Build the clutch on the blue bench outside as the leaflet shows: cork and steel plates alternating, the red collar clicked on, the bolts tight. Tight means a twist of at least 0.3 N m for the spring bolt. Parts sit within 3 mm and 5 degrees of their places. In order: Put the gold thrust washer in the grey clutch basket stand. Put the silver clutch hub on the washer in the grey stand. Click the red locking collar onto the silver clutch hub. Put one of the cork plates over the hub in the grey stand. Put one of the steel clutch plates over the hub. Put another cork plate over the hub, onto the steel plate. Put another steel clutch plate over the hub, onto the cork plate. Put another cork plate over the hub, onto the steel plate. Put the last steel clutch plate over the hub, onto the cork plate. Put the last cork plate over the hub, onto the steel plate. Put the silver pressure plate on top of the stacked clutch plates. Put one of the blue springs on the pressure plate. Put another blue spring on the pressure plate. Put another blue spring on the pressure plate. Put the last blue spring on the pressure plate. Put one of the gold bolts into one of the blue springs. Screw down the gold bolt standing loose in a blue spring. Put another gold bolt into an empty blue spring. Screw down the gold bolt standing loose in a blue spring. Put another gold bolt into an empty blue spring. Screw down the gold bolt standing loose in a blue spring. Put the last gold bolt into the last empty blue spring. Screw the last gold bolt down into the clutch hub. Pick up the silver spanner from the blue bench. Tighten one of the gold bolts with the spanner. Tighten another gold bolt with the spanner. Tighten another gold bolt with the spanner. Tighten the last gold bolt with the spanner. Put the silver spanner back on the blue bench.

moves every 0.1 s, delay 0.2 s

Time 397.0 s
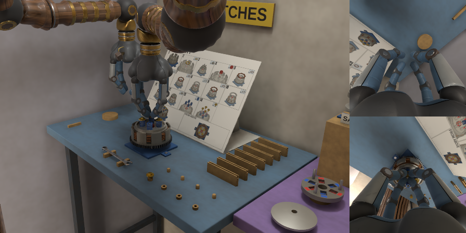C522 R486599498500600500566500424010t500485678i515501679m499514678r485499678e510519395 L462598556500600500420500439026t500523679i523500679m500477679r477500679e391522479

R500499498500483500500
R500499498500463500500m501501500
R500498498500453500500
R501498498500450500500
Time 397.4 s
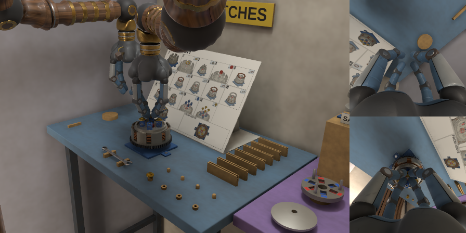C522 R486599498500600500584500445013t500484678i516500679m499516679r484500679e510518396 L462598556500600500420500439026t500523679i523500679m500477679r477500679e391522479

R501499497500450501500
R500499497500450501500
R500499498500451500500e502489506
R500499498500452500500
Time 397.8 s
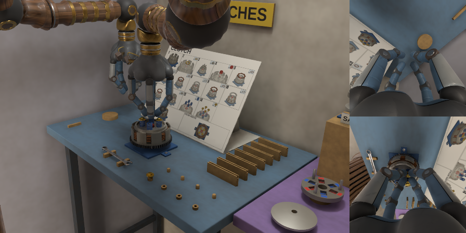C522 R486599498500600500598500518013t500484678i516500679m500516679r484500679e512518396 L462598556500600500420500439026t500523679i523500679m500477679r477500679e391522479

R501498498500452501500
R500498498500452501500
R500499498500452500500
R500499497500453500500
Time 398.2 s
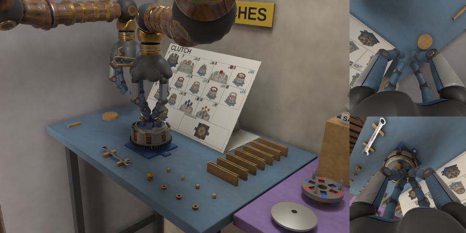C522 R486598498500600500554500584013t500484678i516500679m500516679r484500679e515516397 L462598556500600500420500439026t500523679i523500679m500477679r477500679e391522479

R500498498500453500500
R500498498500452501500e499488507
R500499498500453500500
R501502498500467500500
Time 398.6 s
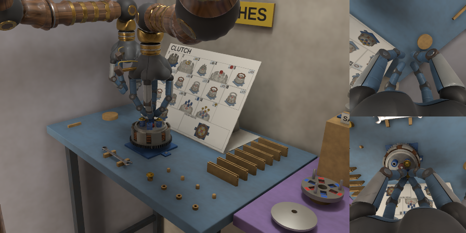C522 R486598498500600500493500600013t500484678i516500679m500516679r484500679e516514398 L462598556500600500420500439026t500523679i523500679m500477679r477500679e391522479

R500507497
R500506497500512500500
R499503496500535500500
R499503496500547500500
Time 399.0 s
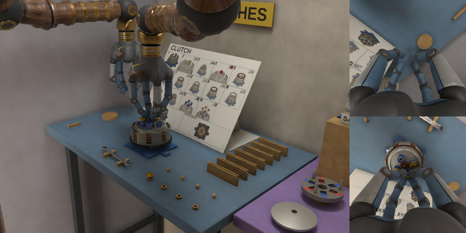C522 R486600498500600500472500596013t500483679i516500679m501516678r484500679e516513398 L462598556500600500420500439026t500523679i523500679m500477679r477500679e391522479

R499503496500550500500
R499503496500551500500i500501500r501499499
R500503496500551500500m498499500r501498499e492499503
R500503496500550500500t500501500e493498503
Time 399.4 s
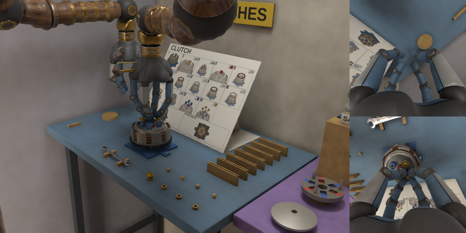C522 R486600498500600500551500586014t500483679i517499679m501517679r483501679e514515397 L462598556500600500420500439026t500523679i523500679m500477679r477500679e391522479

R500502496500550500500t500501501i499501500m498499501
R499502496500551500500r501498500
R499503496500551500500m498498500
R499503496500550500500
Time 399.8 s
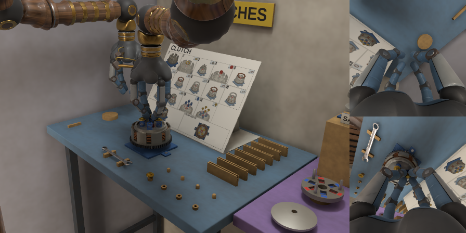C522 R486600498500600501593500537015t500484680i517500679m500518680r483500679e513517396 L462598556500600500420500439026t500523679i523500679m500477679r477500679e391521479

R500503496499550500500
R500503496499551500500t500501499m498496498
R499503496500551499500i498503499m498495497r502499499e492498503
R499502496500550499500i497503499
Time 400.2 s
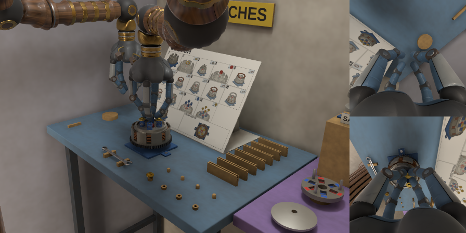C522 R486600498499600500593501464016t500483680i518499680m500519681r483499679e510518396 L462598556500600500420500439026t500523679i523500679m500477679r477500679e391521479

R500499497500543500500i496503498m497495497
R499496497500524500500i495503498m496495498r502498500
R499490497t500502498m497496498
R499483497t500502498r501500500
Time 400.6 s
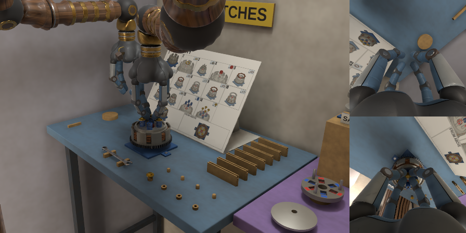C522 R486600498500600500559500420013t500483680i517501679m499516679r484499679e509519395 L462598556500600500420500439026t500523679i523500679m500477679r477500679e391522479

R500482498t500500499i499499499m501501500r499501500
R501490498t500499501i501498500m502503501
Rr499501500
R500499498i502499501m501502501
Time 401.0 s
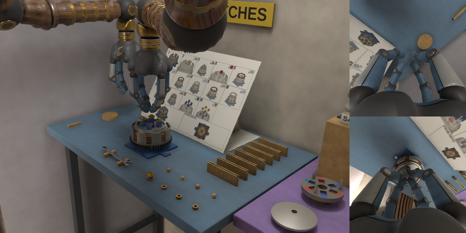C522 R486594498500600501559500419010t500484678i514501678m499514678r484499679e510519395 L462598556500600500420500439026t500523679i523500679m500477679r477500679e391522479

hold
hold
R501494495500497500500t500498500i502500500m500502500r498500500
R501489489500492500500t500493500i508500500m500507500r492500500
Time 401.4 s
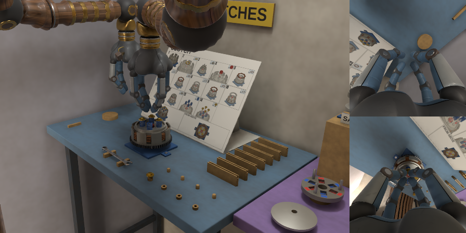C522 R486594498500600500559500419013t500484679i516500679m500516679r484500679e510519395 L462598556500600500420500439026t500523679i523500679m500477679r477500679e391522479

R501489477500484500500t500492500i509500500m500508500r491500500
R501493463500475500500
R503502452500469500500e524534470
R503512446499467500500e524534465
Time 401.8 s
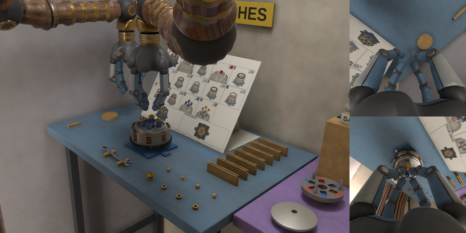C522 R487590489500600501576500435027t500476679i524500678m500523678r476500678e517528388 L462598556500600500420500439026t500523679i523500679m500477679r477500679e391522479

R502519443499466500500e520534461
R502522443499466500500e516533459
R502524443498466500500e513530458
R502526445498467500500e510527458
